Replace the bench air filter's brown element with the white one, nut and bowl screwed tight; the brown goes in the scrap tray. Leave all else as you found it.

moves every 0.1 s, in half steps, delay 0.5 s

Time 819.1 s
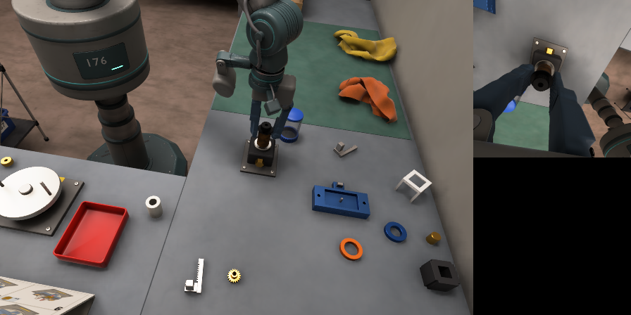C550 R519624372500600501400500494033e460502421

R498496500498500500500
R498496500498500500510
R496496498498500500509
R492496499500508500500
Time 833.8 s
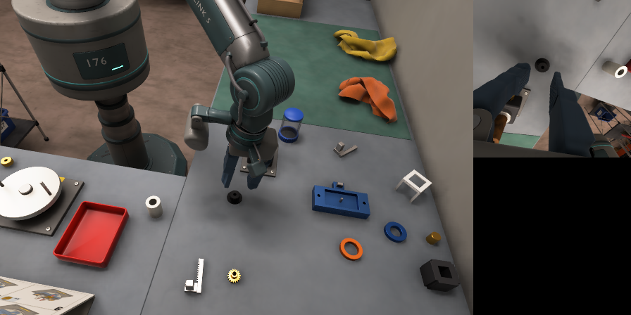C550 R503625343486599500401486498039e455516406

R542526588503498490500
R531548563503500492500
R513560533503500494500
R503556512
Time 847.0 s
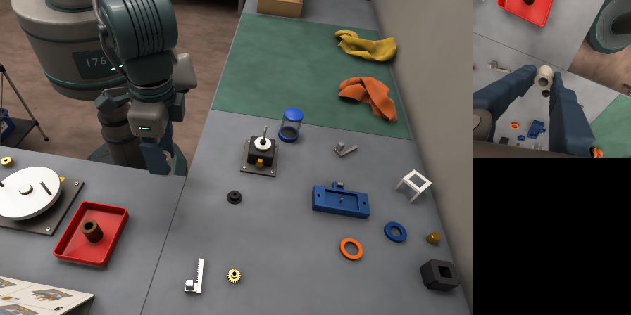C550 R477607344500600500505500600029e436487411

R590504568
R573506557
R560508545
R539514532
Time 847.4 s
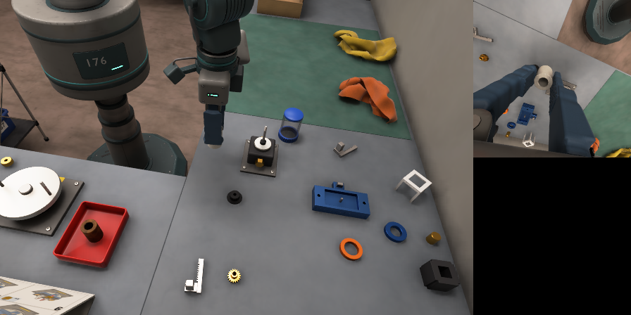C550 R501605360499600500505500600029e447489420

R522514518
R507510509
hold
hold
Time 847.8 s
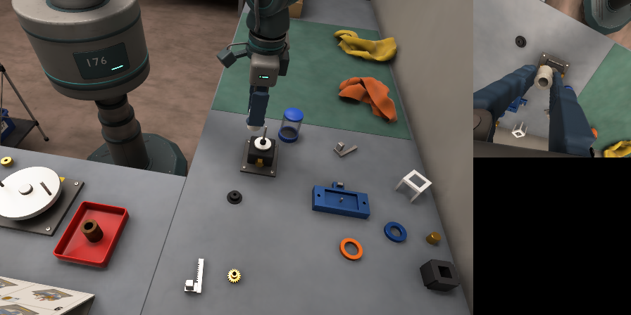C550 R519607373499600500505500600029e456493425

R498496500
hold
hold
hold
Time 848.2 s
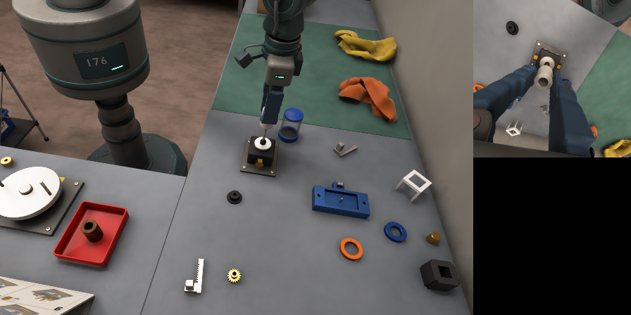C550 R524610376500600500505500600029e459495426

hold
R496496500
hold
hold
R496496502
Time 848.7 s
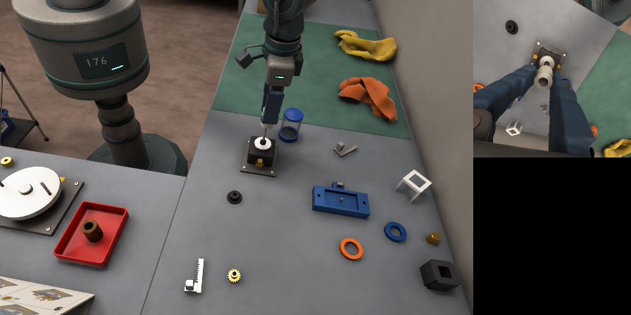C550 R524610376500600500505500600029e459495426

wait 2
R496522500
R496546500
R496564502
R498560502
R496548502
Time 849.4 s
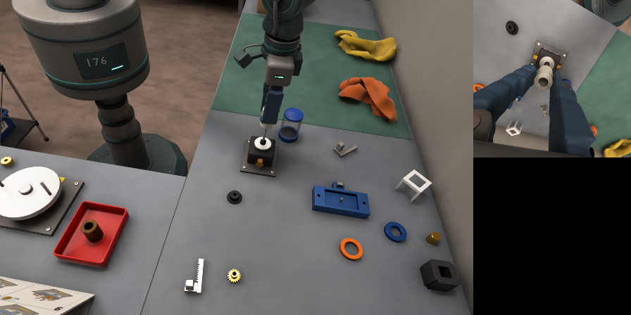C550 R524609376500600500505500600029e458495426

R496530500
R496514502
hold
hold
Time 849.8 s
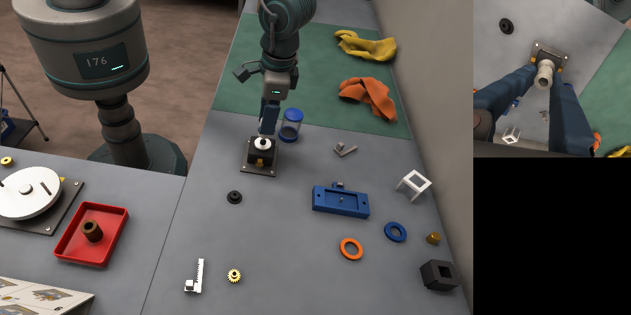C550 R523621376500600500505500600029e461501423

R498496500
hold
hold
hold
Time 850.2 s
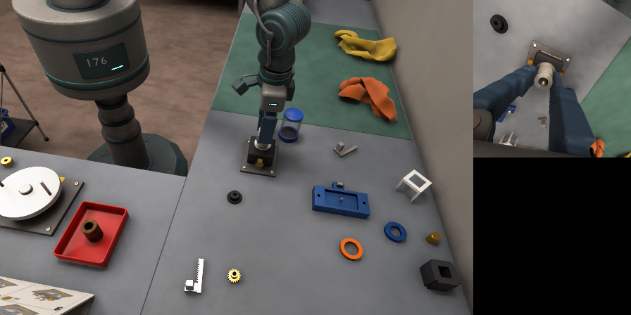C550 R523625376500600500505500600029e462503423

R496498502500500500511
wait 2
R498496500
hold
R498484504
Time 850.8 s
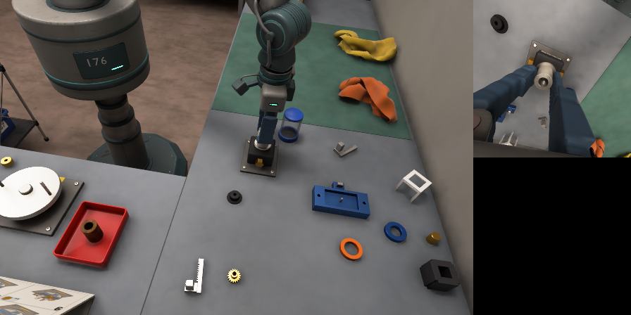C550 R523625376500600500505500600029e462503423

R497466508
R489446493500488500500
R475436470504470500500
R454448432508450501500
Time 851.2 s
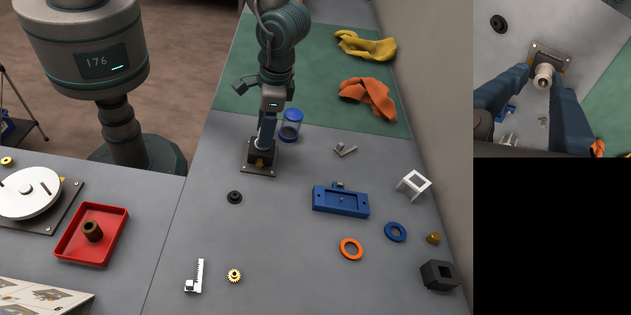C550 R523625376500600500505500600040e462503422

R438472404512434503500
R431504392512424505500
R435530394512424505500
R445552417509430507500
